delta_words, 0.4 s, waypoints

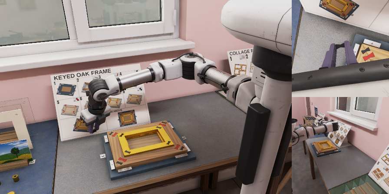R -244 532 810, -28 92 29, 71 -1 71, 21. Base. Camera 613, -2 44 90, 100 5 0

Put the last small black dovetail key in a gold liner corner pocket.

R right 92 down 2 near 1 ccw 13 close 21 B500500500
